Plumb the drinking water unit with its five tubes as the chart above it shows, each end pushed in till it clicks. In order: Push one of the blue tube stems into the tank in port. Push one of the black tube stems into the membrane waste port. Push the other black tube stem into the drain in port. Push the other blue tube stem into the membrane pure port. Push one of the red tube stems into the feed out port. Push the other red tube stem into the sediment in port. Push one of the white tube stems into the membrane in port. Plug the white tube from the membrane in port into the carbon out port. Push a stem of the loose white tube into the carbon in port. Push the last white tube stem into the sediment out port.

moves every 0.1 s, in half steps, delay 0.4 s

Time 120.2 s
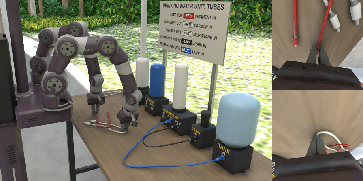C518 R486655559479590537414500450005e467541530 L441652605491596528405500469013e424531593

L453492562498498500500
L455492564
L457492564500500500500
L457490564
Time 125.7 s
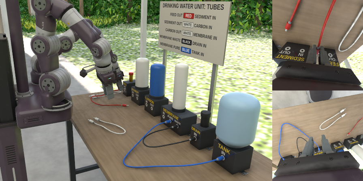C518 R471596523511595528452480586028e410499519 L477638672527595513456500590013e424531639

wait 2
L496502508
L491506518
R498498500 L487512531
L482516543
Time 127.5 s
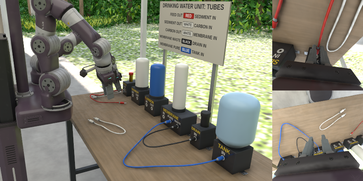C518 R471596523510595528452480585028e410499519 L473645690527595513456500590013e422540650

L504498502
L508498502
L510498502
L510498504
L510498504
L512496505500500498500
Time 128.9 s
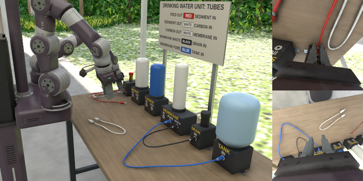C518 R471596523511595528452480585028e410499519 L477645692527595513455500589013e424543651

L527496513
L504502500500500500500
hold
hold
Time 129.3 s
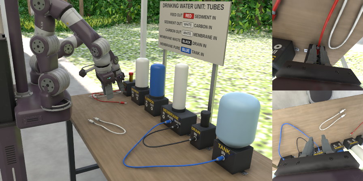C518 R470595523511595528452480585028e410499519 L478645692527595513455501589014e425544651

hold
hold
L500498500500500500500
hold
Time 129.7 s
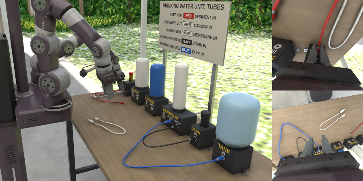C518 R471596523510595528452480585028e410499519 L478645693526596513455501589013e425544651

hold
hold
L498498498
hold
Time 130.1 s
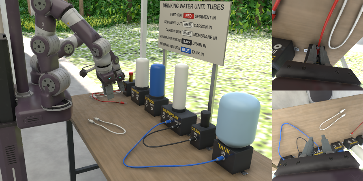C518 R471596523510595528452480585028e410499519 L478645693526596513455501589013e425544651

hold
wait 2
L498498500
L500500500
L502502500500500500509
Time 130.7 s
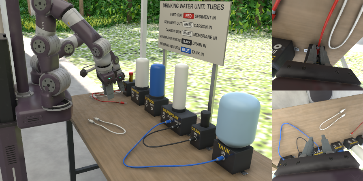C518 R471596523510595528452480585028e410499519 L478645693526596513455501589013e425544651

hold
L502500500500500500510
hold
hold
hold
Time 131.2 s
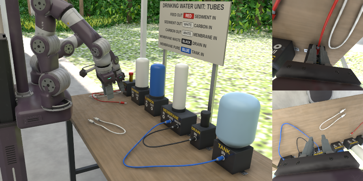C518 R471596523510595528452480585028e410499519 L478645693526596513455501589014e425544651

L494492498500500498504
L488482495
L480470489500502500500
L475456481500504500500
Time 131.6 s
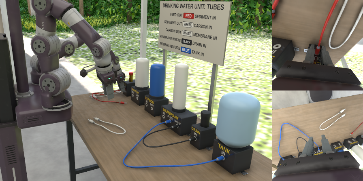C518 R471596523510595528452480585028e410499519 L478646693526596513455501589024e425544651

L477456467500514500500
L484468449500528502500
L497486430500544504500
L512504414500560504500
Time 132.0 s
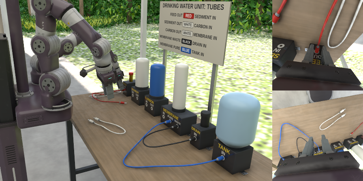C518 R471596523510595528452480585028e410499519 L475641691527595512456501590028e423540650

L520520407500566502500
L520528407500562502500
L516530415500550502500
L509532426498534500500
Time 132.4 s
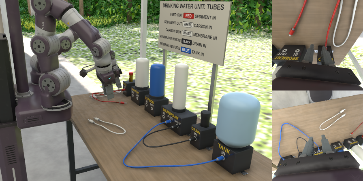C518 R471596523510595528452480585028e410499519 L474636679528596506480500598028e420532645

L504528446498520500500
L500520466
L499512482
hold
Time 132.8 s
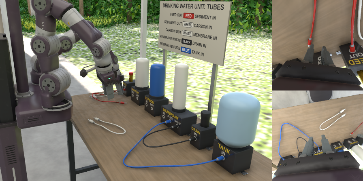C518 R471596523510595528452480585028e410499519 L478643660527596495521499598028e425533640

hold
hold
L498500498
L498504498500502498500
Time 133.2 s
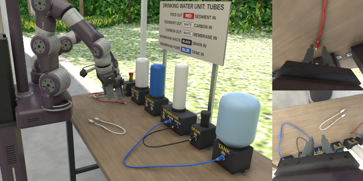C518 R471596523510595528452480585028e410499519 L478647654526596493527500596028e428535637

L498506498
L498508498
L500508498500502498500
L500508498
L498506496
